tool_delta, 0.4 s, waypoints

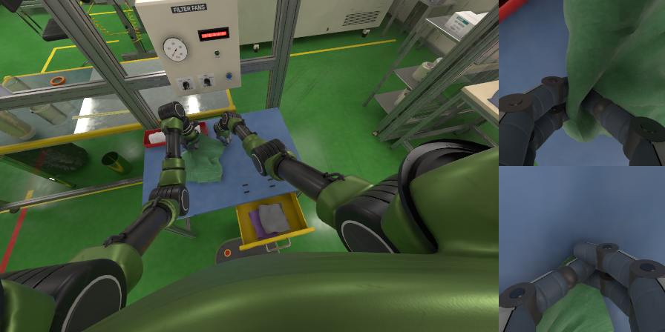R -148 839 599, 0 100 0, 91 0 -41, 0, tips 0 3 142, 12 2 145, -12 3 145. L -304 727 492, -30 95 10, 89 31 -32, 0, tips 0 5 147, 12 -6 148, -12 -5 147. Base. Camera 1654, 0 89 47, 100 0 0

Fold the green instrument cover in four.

R500503493500500500500t500516491i500485492m500487493 L500500500500500500500t500480489i500517492m500514494 B500500500
